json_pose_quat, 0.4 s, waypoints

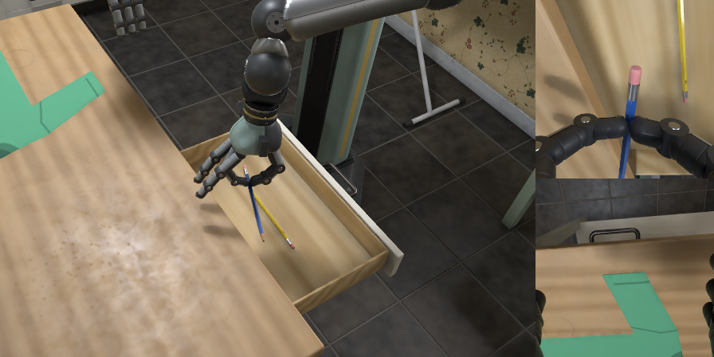R 577 36 1032, 0 0 -100, 0 100 0, 126, tips 0 -75 145, 23 74 147, 0 74 147, -23 74 147. L 530 481 903, 18 13 -97, -93 35 -13, 1, tips 0 13 129, 23 -88 140, 0 -6 131, -23 -92 138. Camera 936 1043 1709, -42 -52 -75, -83 55 8
{"right": {"position": [0.577, 0.036, 1.032], "rotation": [0.002, 0.000, -1.000, 0.002], "gripper": 0.126, "thumb": [0.000, -0.075, 0.145], "index": [0.023, 0.074, 0.147], "middle": [0.000, 0.074, 0.147], "ring": [-0.023, 0.074, 0.147]}, "left": {"position": [0.530, 0.481, 0.903], "rotation": [0.114, -0.572, 0.812, 0.001], "gripper": 0.001, "thumb": [0.000, 0.013, 0.129], "index": [0.023, -0.088, 0.140], "middle": [0.000, -0.006, 0.131], "ring": [-0.023, -0.092, 0.138]}}

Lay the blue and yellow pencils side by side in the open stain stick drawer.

{"right": {"position": [0.578, 0.036, 1.033], "rotation": [0.001, 0.000, -1.000, 0.001]}, "left": {"position": [0.450, 0.451, 0.863], "rotation": [0.098, -0.682, 0.725, 0.021], "gripper": 0.000, "thumb": [0.000, 0.009, 0.127], "index": [0.023, -0.083, 0.143], "middle": [0.000, -0.001, 0.129], "ring": [-0.023, -0.083, 0.142]}}
